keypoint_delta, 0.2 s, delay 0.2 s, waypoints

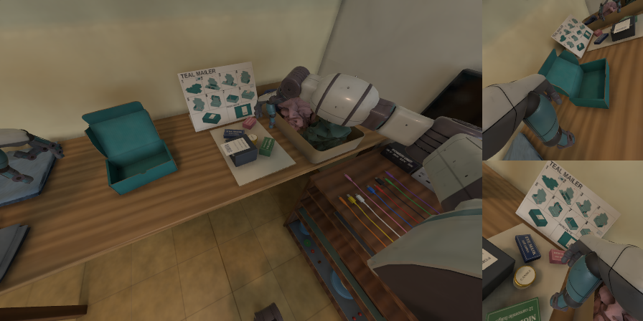R 117 477 684, -1 100 0, -52 0 85, 82, tips 21 7 153, 29 109 154, 6 109 155. L -615 386 315, -4 100 7, -32 5 -95, 50, tips 21 -10 153, 21 -106 155, 9 -54 93. Base. Camera 591, 0 76 65, 100 0 0

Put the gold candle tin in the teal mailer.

R491499492501500495503500507t500500500i501500501m500500500 L500500500501500505499500496t500499500i501500500m500500500 B501500500
